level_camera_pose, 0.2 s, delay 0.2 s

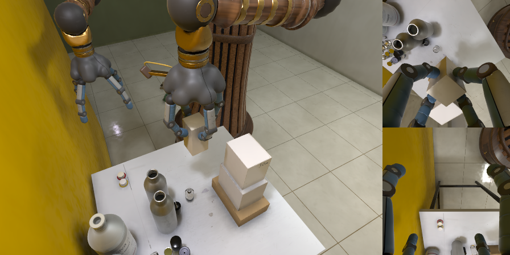R -339 491 645, 0 100 0, 94 0 -34, 195, tips 0 -110 179, 109 0 179, 0 109 179, -109 0 179. L -1 394 396, 0 100 0, -50 0 87, 43, tips 0 31 178, 31 0 179, 0 -32 179, -32 0 179. Camera 696, -2 71 71, 100 3 0
R415623411500600500594500466195t500500500i500500500m500500500r500500500 L500599349500600500450500587043t500500500i500500500m500500500r500500500

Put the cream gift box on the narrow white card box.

L515584340501600500455500589028t500485493i479500489m501522489r520500490
